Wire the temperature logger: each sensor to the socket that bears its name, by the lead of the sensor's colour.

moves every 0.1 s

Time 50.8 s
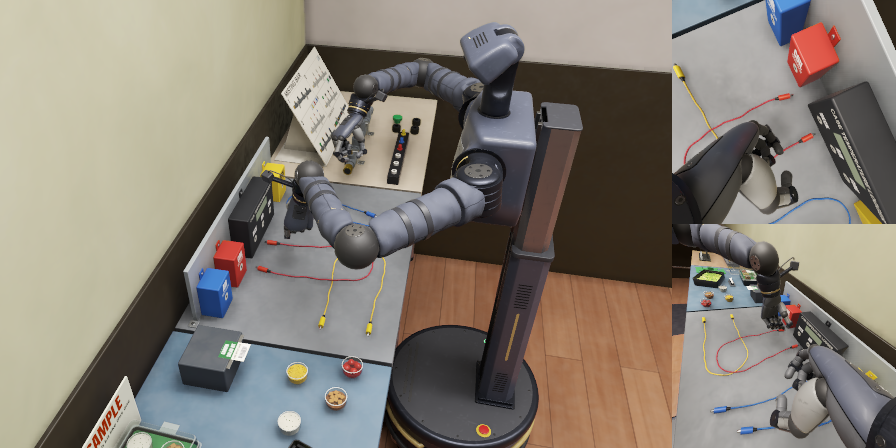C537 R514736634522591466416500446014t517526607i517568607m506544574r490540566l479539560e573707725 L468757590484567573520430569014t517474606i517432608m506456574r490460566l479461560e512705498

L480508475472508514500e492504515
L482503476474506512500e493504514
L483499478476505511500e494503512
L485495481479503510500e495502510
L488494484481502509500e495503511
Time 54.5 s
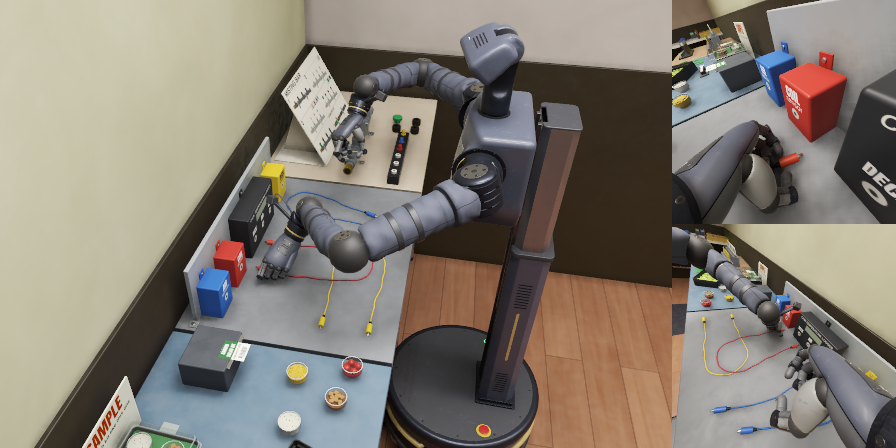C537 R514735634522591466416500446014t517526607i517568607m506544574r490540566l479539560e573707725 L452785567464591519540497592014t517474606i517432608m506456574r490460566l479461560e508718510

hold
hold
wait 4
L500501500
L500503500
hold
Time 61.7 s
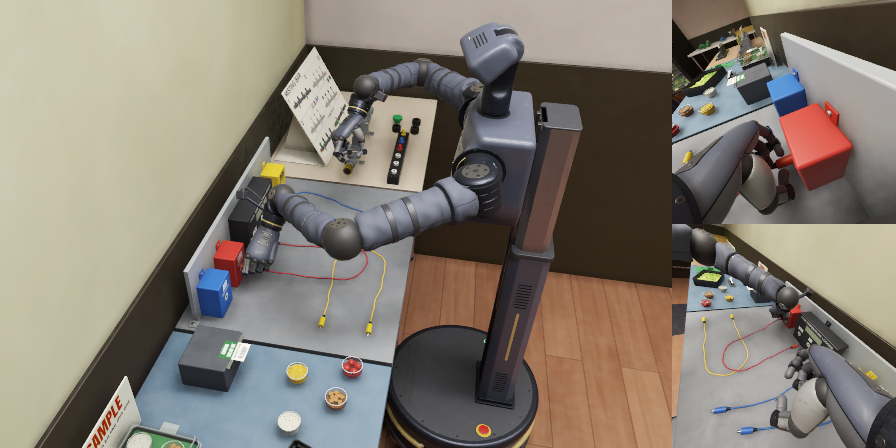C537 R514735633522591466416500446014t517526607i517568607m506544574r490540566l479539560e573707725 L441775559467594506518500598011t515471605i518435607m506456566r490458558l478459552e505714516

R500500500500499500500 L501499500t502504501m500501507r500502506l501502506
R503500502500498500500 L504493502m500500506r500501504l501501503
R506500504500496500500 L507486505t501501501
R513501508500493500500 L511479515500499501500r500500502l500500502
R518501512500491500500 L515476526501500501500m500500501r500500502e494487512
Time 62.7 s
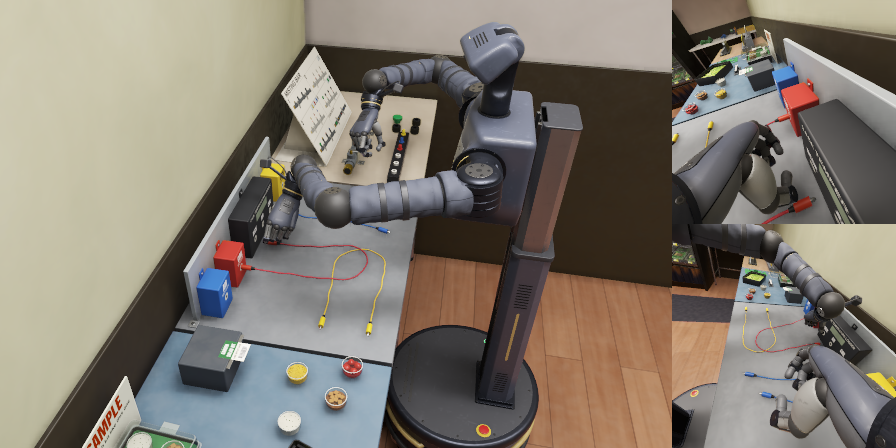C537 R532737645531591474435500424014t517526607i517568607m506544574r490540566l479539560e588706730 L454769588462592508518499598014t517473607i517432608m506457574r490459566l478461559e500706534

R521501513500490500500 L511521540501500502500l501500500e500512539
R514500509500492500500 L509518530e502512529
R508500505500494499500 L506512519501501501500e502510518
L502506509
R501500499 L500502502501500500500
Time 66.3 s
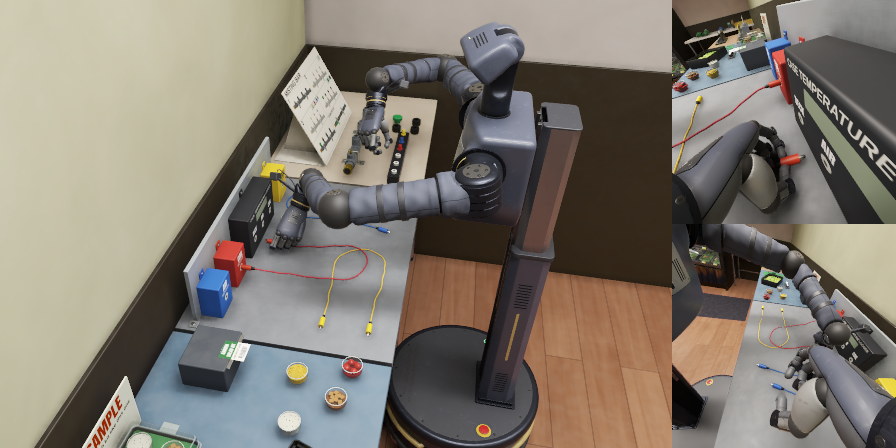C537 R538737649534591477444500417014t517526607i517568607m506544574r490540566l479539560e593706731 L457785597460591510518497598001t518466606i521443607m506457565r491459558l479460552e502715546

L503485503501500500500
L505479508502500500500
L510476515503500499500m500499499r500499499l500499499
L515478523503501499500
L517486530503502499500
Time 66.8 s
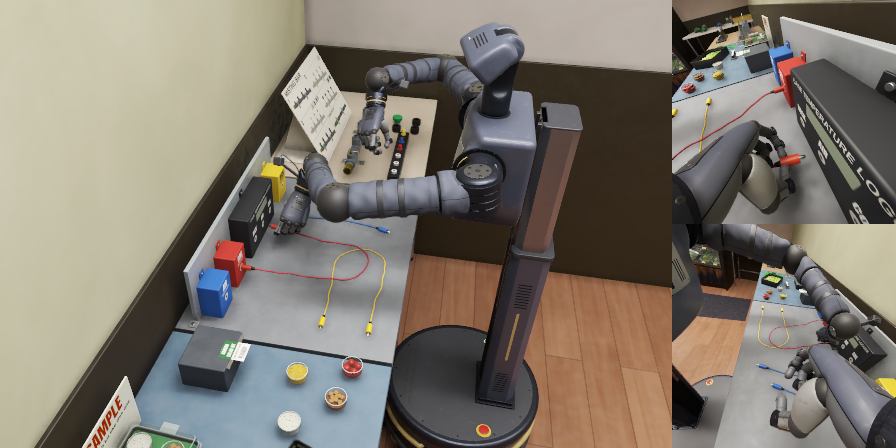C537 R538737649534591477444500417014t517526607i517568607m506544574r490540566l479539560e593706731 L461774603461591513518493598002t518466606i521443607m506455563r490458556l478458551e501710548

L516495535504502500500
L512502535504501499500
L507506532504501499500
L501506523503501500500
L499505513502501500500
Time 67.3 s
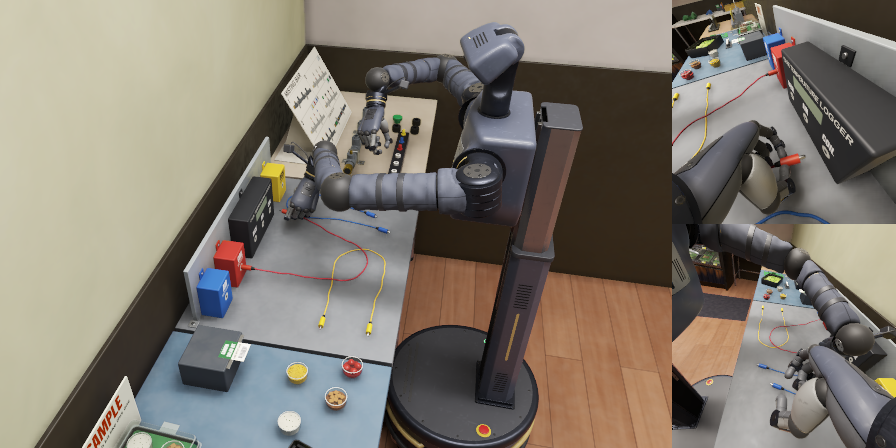C537 R538737649534591477444500417014t517526607i517568607m506544574r490540566l479539560e593706731 L466775620463591520521487597002t518466606i521443607m506455563r490458556l478458550e503712560

L499502505
hold
Lt503491495r500499500
hold
L499500500
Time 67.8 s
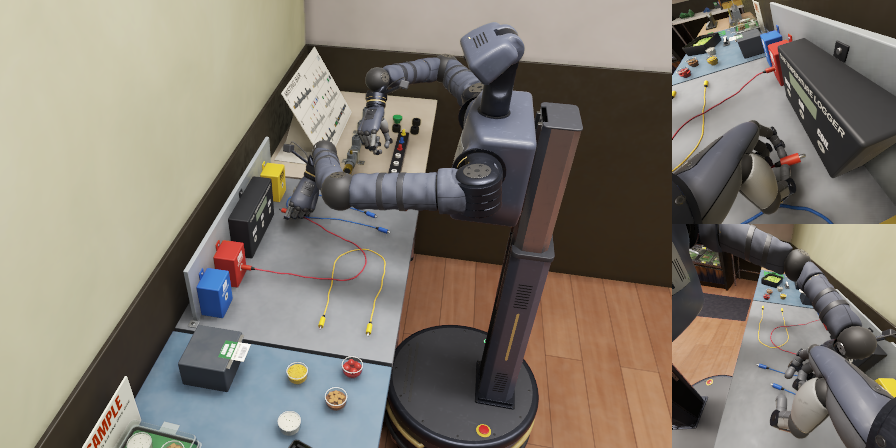C537 R538737649534591477444500417014t517526607i517568607m506544574r490540566l479539560e593706731 L466776622463590521521486597002t519466606i521443607m506455563r490457556l478458550e504712561

L495500501500497499500
L490500502499494497500
L487500502499492496500
L487500502500493497500
L489500502500496499500
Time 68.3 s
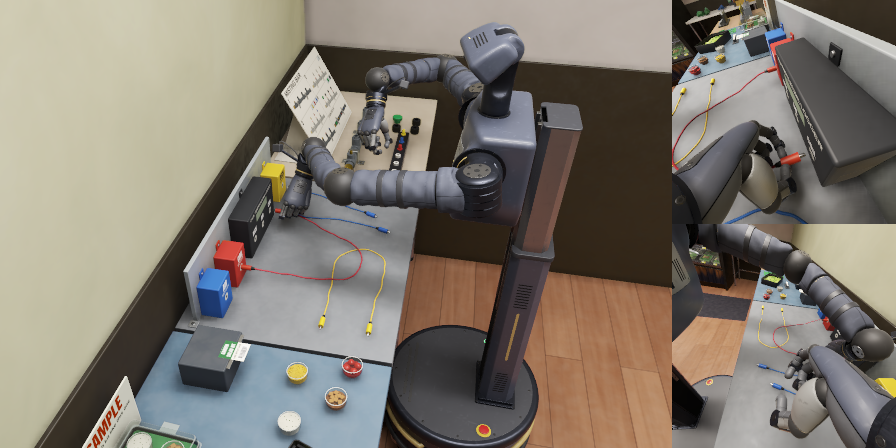C537 R538737649534591477444500417014t517526607i517568607m506544574r490540566l479539560e593706731 L461776623465592517511486598002t519466606i521443607m506455563r490457556l478458550e505713567

L492500501
L494500501500500500500
L494500501t501490495i500511493
L493500501t502488494i500513492
L492500501t503485492i501515490
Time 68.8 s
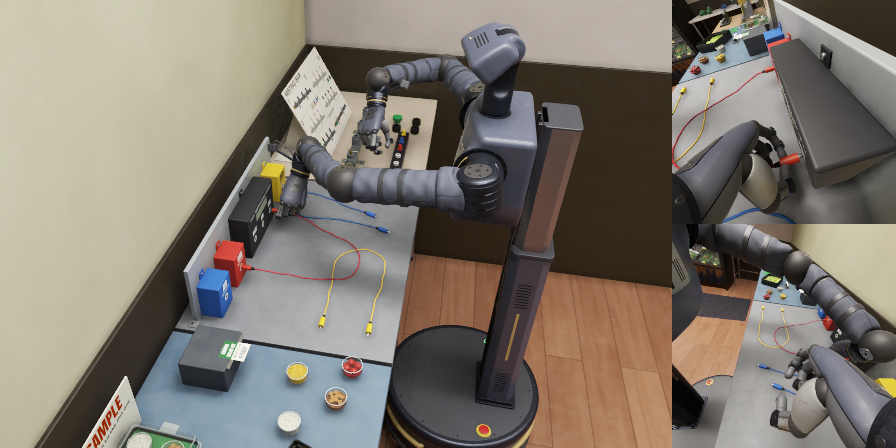C537 R538737649534591477444500417014t517526607i517568607m506544574r490540566l479539560e593706731 L459776623466593516510486599001t518465605i521443607m506455563r490457556l478458550e507713570

L492500501t504483490i502517488
L492499501t504481489i502519486
L491499501t505479487i504520485
L490500501
L489500501
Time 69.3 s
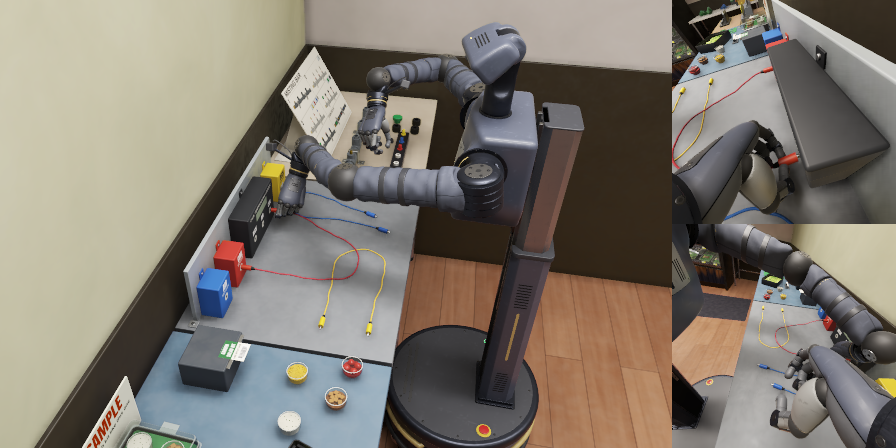C537 R538736649534591477444500417014t517526607i517568607m506544574r490540566l479539560e593706731 L458776624466593516510486599001t517464605i519443607m506455563r490457556l478458550e507713571

L488500500t504479487
L487499500
L487499501
L490500501
L491500501
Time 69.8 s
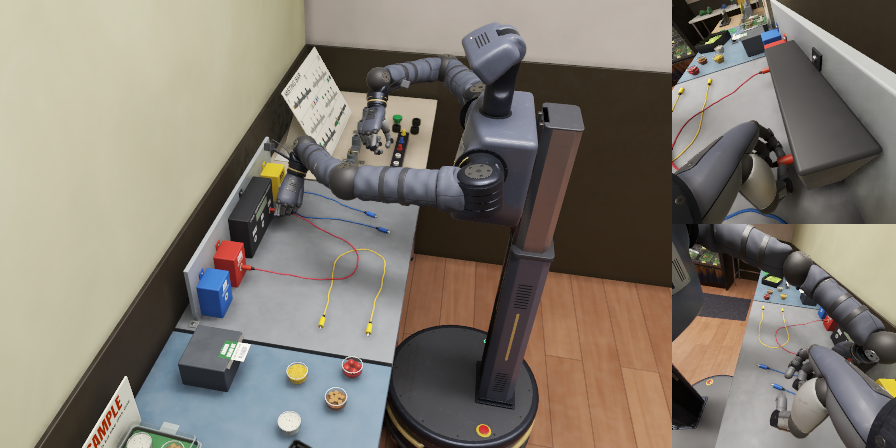C537 R538736648534591477444500417014t517526607i517568607m506544574r490540566l479539560e593706731 L456776624466592516509486599000t516464604i518442607m506455563r490457556l478458550e508713572

hold
hold
L494500500t502489495i502512494
L497500500t500501500i500501500
L499500500t500502500i500499500
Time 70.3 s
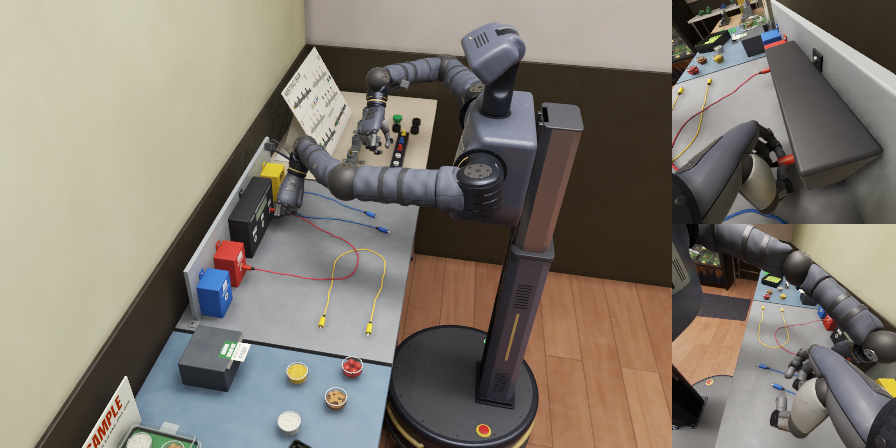C537 R538737649534591477444500417014t517526607i517568607m506544574r490540566l479539560e593706731 L456776624465592516510486599002t515465605i518441607m506455563r490457556l478458550e507712571

L500500500t500503500i500498500
Lt501504500i500497499
L501500500t500507502i499494500m500501503r500501502l500501501
Lt501505501i499494500m500501507r500500504l501502505
Lt501503501i499496501m500502507r500501504l500501504
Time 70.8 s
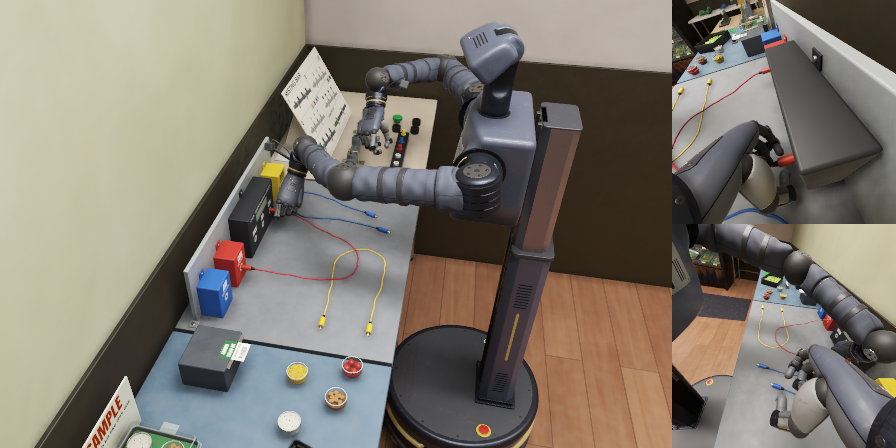C537 R538737649534591477444500417014t517526607i517568607m506544574r490540566l479539560e593706731 L456776624465592516510486599012t516472606i517434607m506456568r490457559l479460553e507712571

Lt502501500m500500506r500503504l501502504
Lm500500504r500502504l500501504
L502496498t501501500i500499500m500500503r500501505l500501504
L504490496l500499503
L508482491500498500500m500500501l501500502
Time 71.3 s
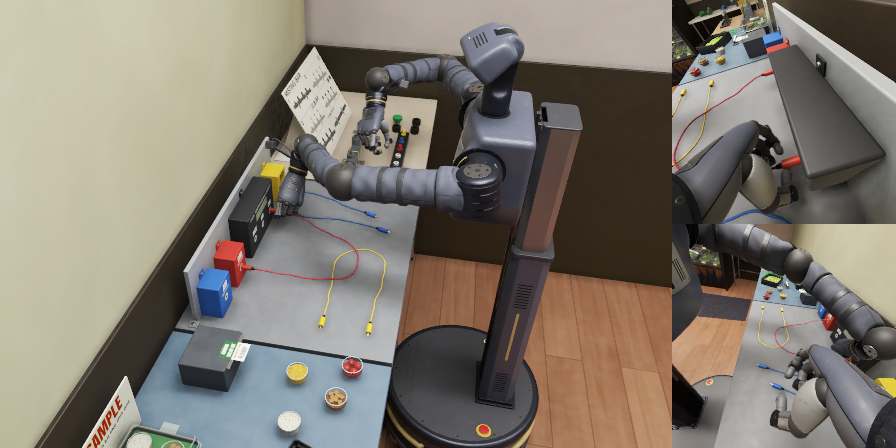C537 R538737649534591477444500417014t517526607i517568607m506544574r490540566l479539560e593706731 L458773623465592516509486599014t517473606i517432608m506457574r490460565l478461559e506711569

L514476484500494500500r500500501
L518476476499490500500e491484479
L520479471499486500500e492479477
L522484467498484500500e493476478
L523489463498482500500e494473476
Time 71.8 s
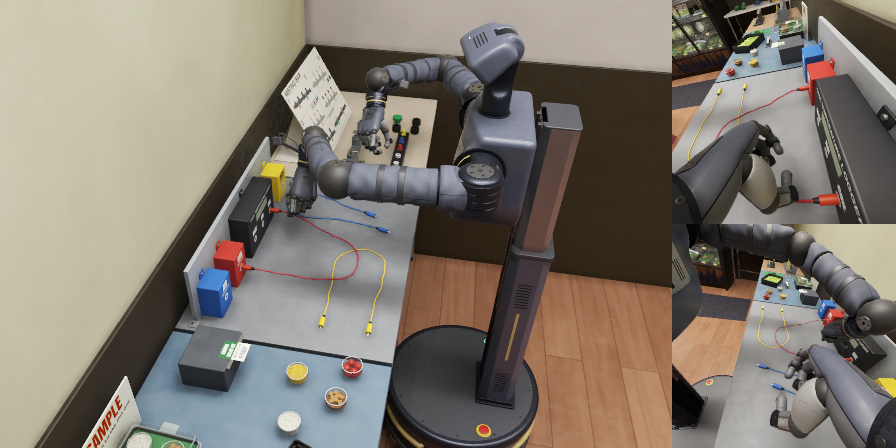C537 R538737649534591477444500417014t517526607i517568607m506544574r490540566l479539560e593706731 L468762608462592506487488598014t517473606i517432608m506457574r490460566l479461560e502702558

Re500499500 L524492459498482500500e496470475
L525494456498482500500e498467473
L526497455498482499500e500469474
L526498454499482499500e503466473
L526500454499483499500e504472472
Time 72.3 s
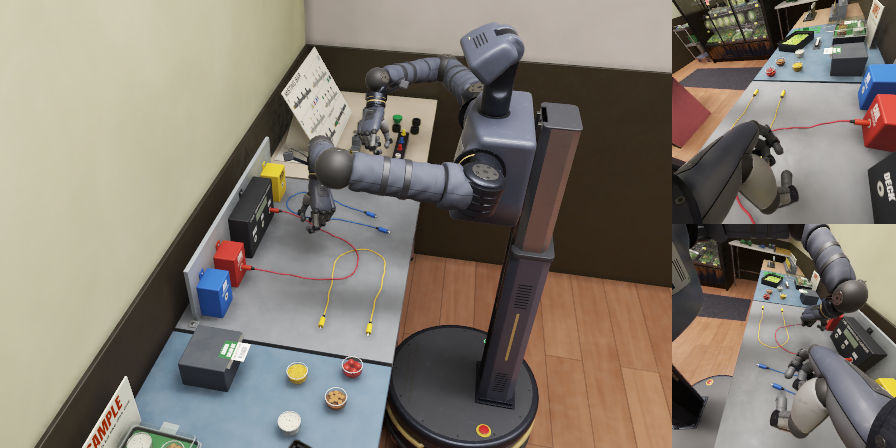C537 R538737649534591477444500417014t517526607i517568607m506544574r490540566l479539560e593706731 L481760584461592492457490589014t517473606i517432608m506457574r490460566l479461560e501685543

L526502454498484499500
L525504454498484499500
L525506453499484499500
L525506454499484499500
L525507455498484499500
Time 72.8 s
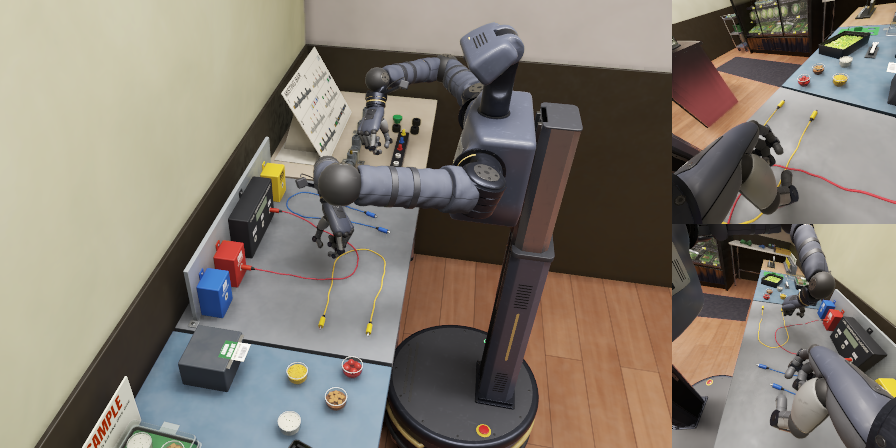C537 R537737649534591477444500417014t517526607i517568607m506544574r490540566l479539560e593706731 L495762558467592479432492573014t517473606i517432608m506457574r490460566l479461560e503682523

L524508455498485499500
L524509455499485499500
L524511456499484499500
L524512456498483499500
L523513457498483499500
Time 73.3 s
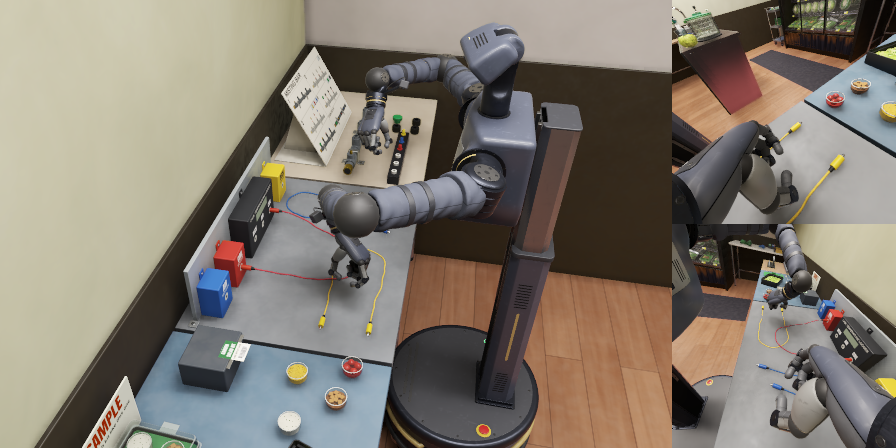C537 R538737649534591477444500417014t517526607i517568607m506544574r490540566l479539560e593706731 L508768533476592468414495550014t517473606i517432608m506457574r490460566l479461560e511685501

L523514458499483499500
L521515461499482499500
L518515466499483499500
L514513474499486499500e521514476
L510509483499490499500e516515483
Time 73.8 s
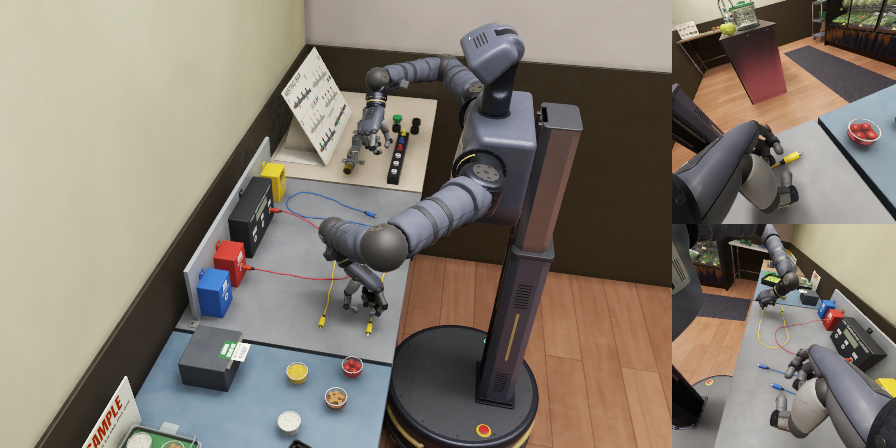C537 R538737649534591477444500417014t517526607i517568607m506544574r490540566l479539560e593706731 L518775515488591461403497523014t517473606i517432608m506457574r490460566l479461560e524692482

L505505491499494499500
L502502496
hold
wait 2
L500499501
L499499501
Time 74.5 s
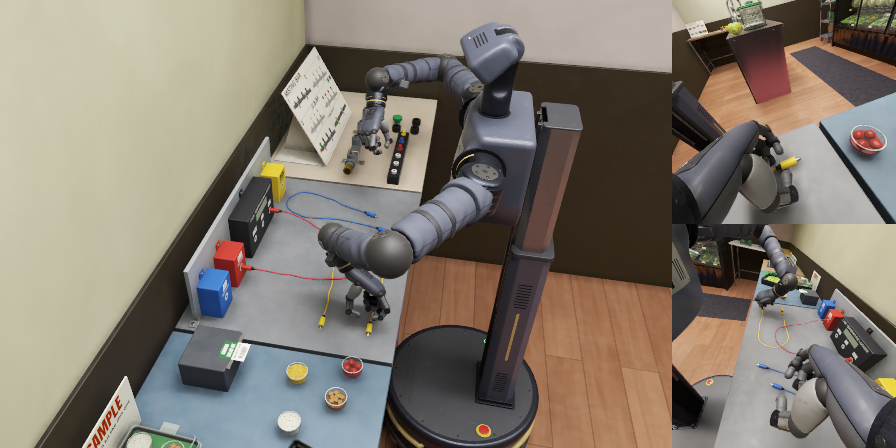C537 R538737649534591477444500417014t517526607i517568607m506544574r490540566l479539560e593705731 L519776514490591460402497520014t517473606i517432608m506457574r490460566l479461560e527694480

hold
L499500501
hold
hold
hold
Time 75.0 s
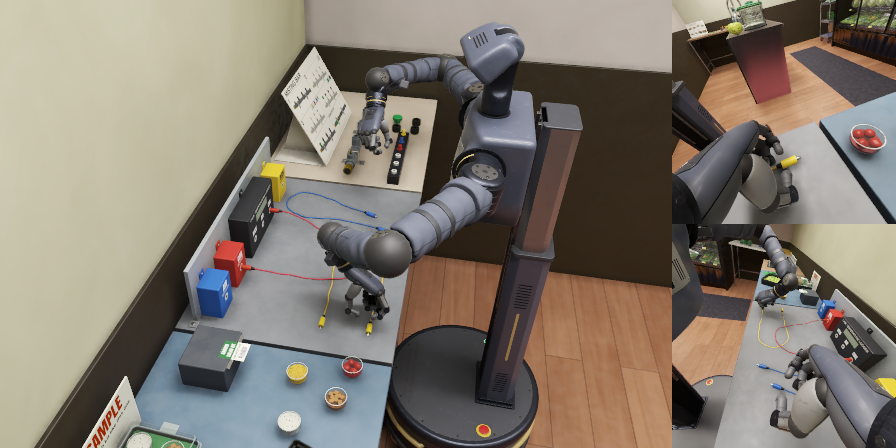C537 R538737649534591477444500417014t517526607i517568607m506544574r490540566l479539560e593705731 L519776514490591460402497520014t517473606i517432608m506457574r490460566l479461560e526694480

L504504499
L507509498
L508512498
L507514499501501500500
L504513500
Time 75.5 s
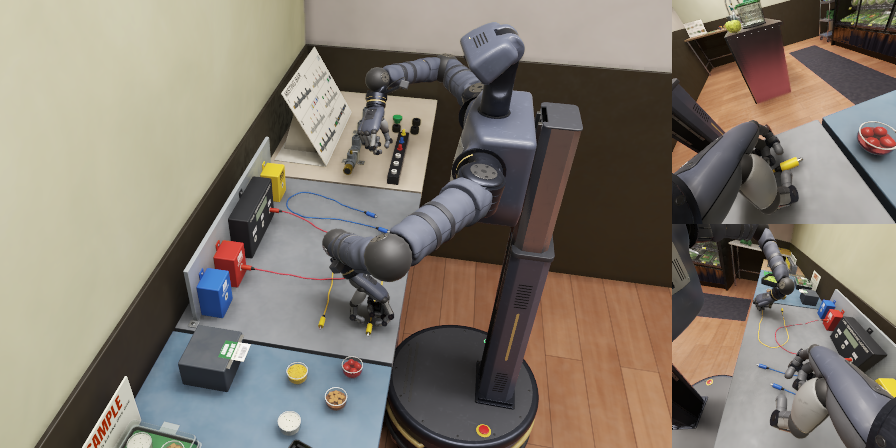C537 R538737649534591477444500417014t517526607i517568607m506544574r490540566l479539560e593705731 L522782513489592461402497521014t517473606i517432608m506457574r490460566l479461560e526696480

L501511500500500500500e498508501
Re500501500 L500509500e500509500
L500506500e502508498
L500503500
hold
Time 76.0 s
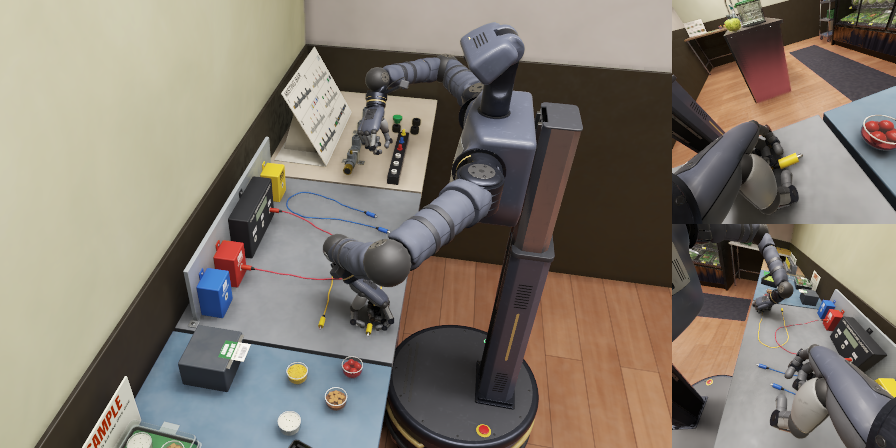C537 R538737649534591477444500417014t517526607i517568607m506544574r490540566l479539560e593706731 L522785513490591461402498520014t517473606i517433607m506457574r490460566l479461560e526700480

hold
Lt500496501i500504501
hold
Lt500496500i500505500
Li501505500
Lt500498500i501505500
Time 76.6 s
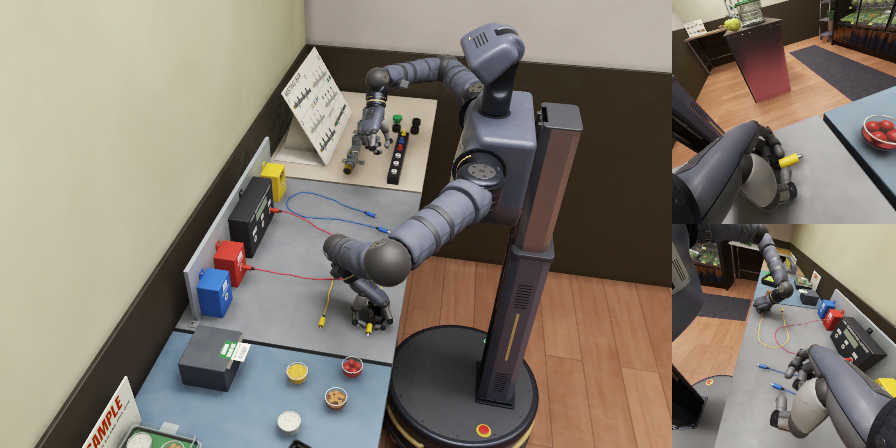C537 R538737649534591477444500417014t517526607i517568607m506544574r490540566l479539560e593706731 L522785513490591461402498520006t517469606i518438607m506457574r490460566l479461560e526700480

Lt500498500i500505500
Lt500497500i500504500
Lt500499500i500500501
Lt501492496i502508496m500500499r500500499l500499499
Lt502483490i503516489m500500497r500500497l500500497
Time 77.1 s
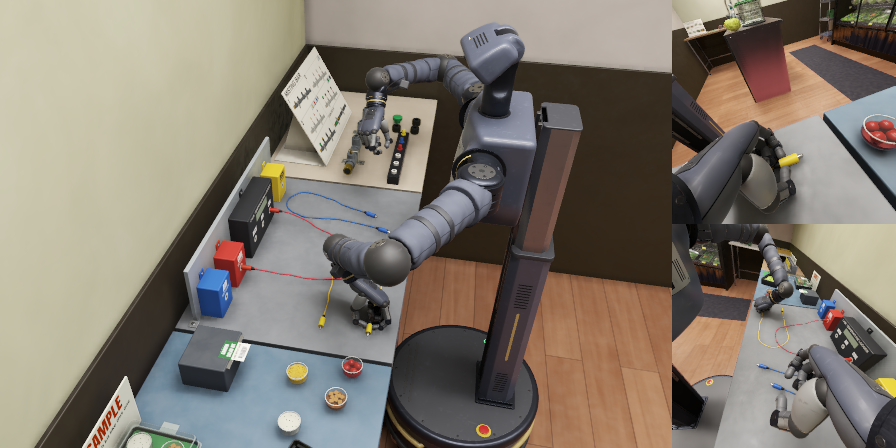C537 R538737649534591477444500417014t517526607i517568607m506544574r490540566l479539560e593706731 L522785513489591461402497520002t518466606i519442608m506457574r490460566l479461560e526700480

Lt503481488i504519487
Lt502485492i502514491m500500497r500500497l501500497
Lt501488494i501512493m500500497r500500497
Lt501490495i502511494m500500497r500500497l501499498
Lm500500497r500500497l500500498
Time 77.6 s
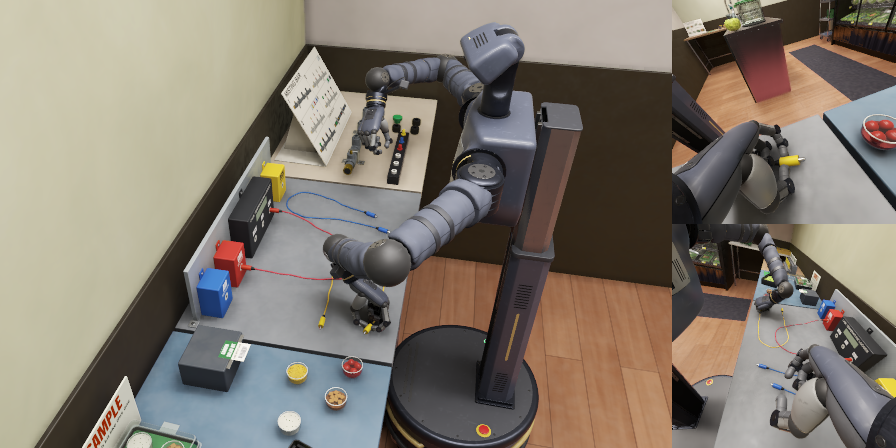C537 R538737649534591477444500417014t517526607i517568607m506544574r490540566l479539560e593706731 L522785513489591461402497520000t517465606i524444607m507457569r490460561l479461555e526700480

Lt503488494i497512494m500500497r500500497l500500498
Lt503490494i500511494m500500497l500500498
Lm500500497r500499498l500499498
Lt502488494i503512494m500499498
Lt501489495i502511494m500499498r499499499l500499499
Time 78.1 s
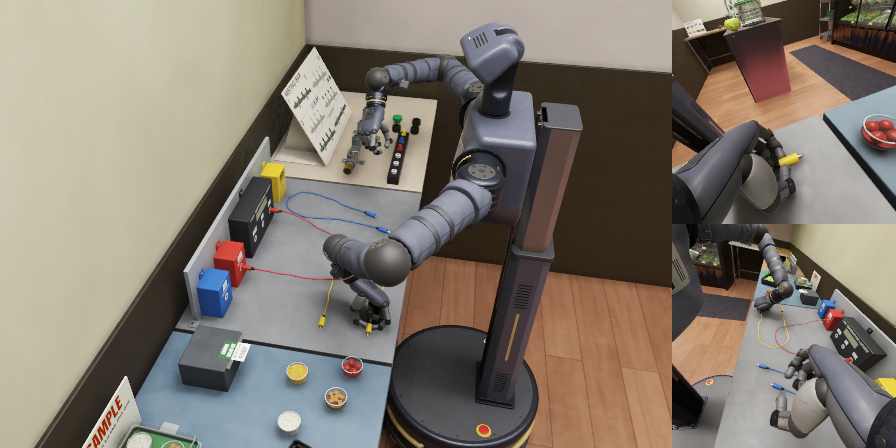C537 R538737649534591477444500417014t517526607i517568607m506544574r490540566l479539560e593706731 L522785513489591461402497520001t518465606i518443607m507456564r491459558l479460552e526700480

L500499500m500499499r499499499l500499499
L500496500500501500500
L499491501500503500500
L497486504500506500500r500499499
L495483507500510500500
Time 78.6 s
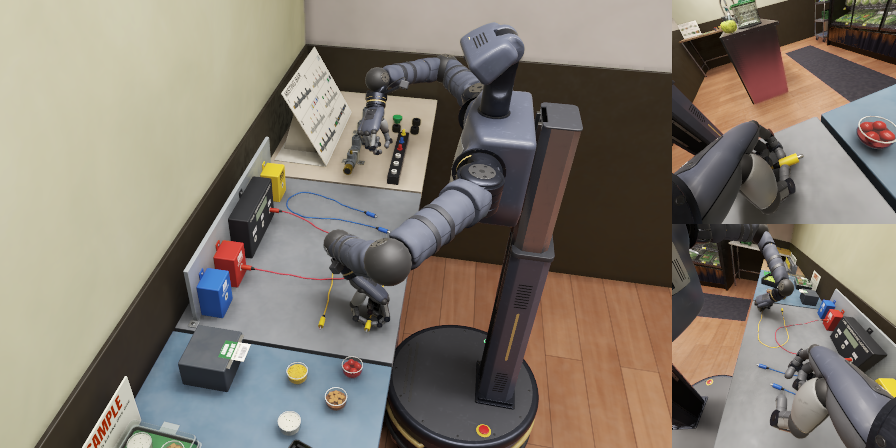C537 R538737649534591477444500417014t517526607i517568607m506544574r490540566l479539560e593706731 L521781514488591461403497525001t518466606i519443607m507455563r490458556l478459551e526699480

L492481511500514500500
L489482514499516500500
L486484519499517500500
L483486522500518499500
L480489525500518499500
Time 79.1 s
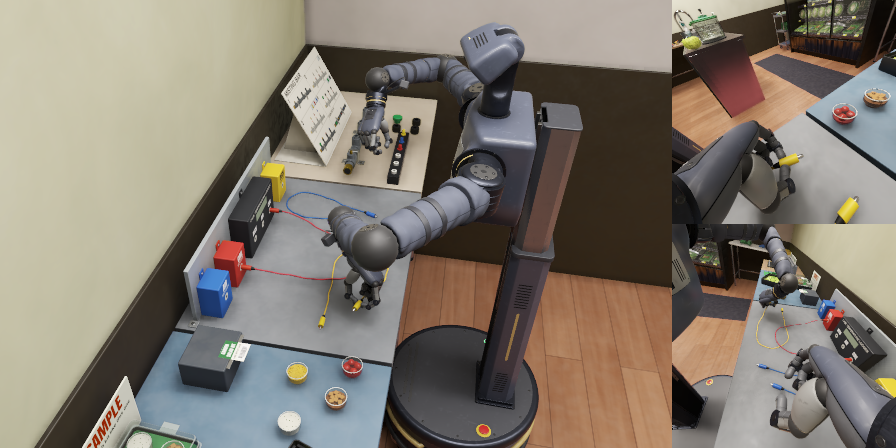C537 R538737649534591477444500417014t517526607i517568607m506544574r490540566l479539560e593706731 L514772523477591467415498553001t518466606i519443607m507455563r490458556l478459551e519695487

L478491528500518500500e478492530
L476493530500518500500e478490533
L474495532500518500500e480494533
L473497533500518500500e482498535
L472499534500518500500
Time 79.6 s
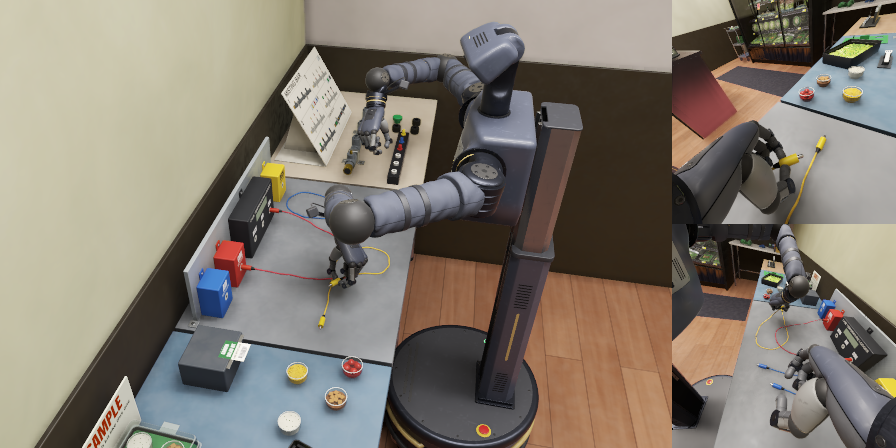C537 R538737649534591477444500417014t517526607i517568607m506544574r490540566l479539560e593706731 L501769540468592476437499578001t518466606i519443607m507455563r490458556l478459551e508692505

L470500536500518500500
L469501536500518500500i502512493r500499500
L469502536500518501500t502486492i503514491
L469503536500518501500t502483491i501516489
L468504535500518500500t503481488i500518487
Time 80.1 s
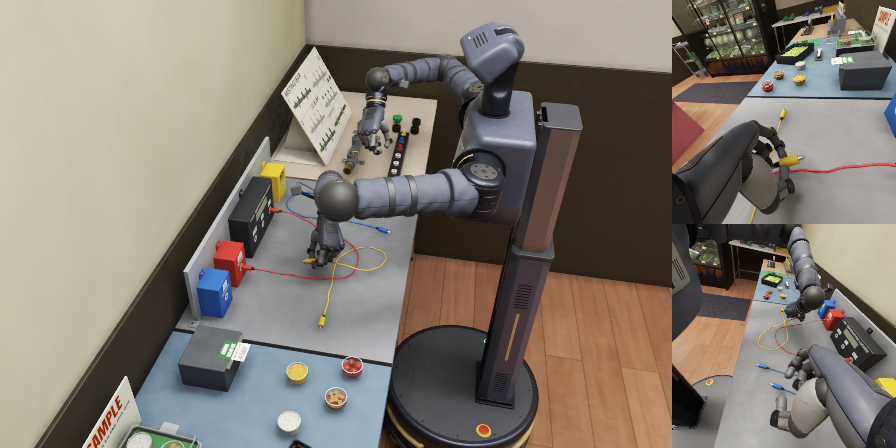C537 R538737649534591477444500417014t517526607i517568607m506544574r490540566l479539560e593706731 L484770560461591487467499594001t517465606i520444607m507455563r490457556l478459551e502692523

L468505534500518500500t504479486i503520485
L469506533500518500500t505477485i504522484
L471506531500518500500
L472506528500518501500
L473507525500517501500
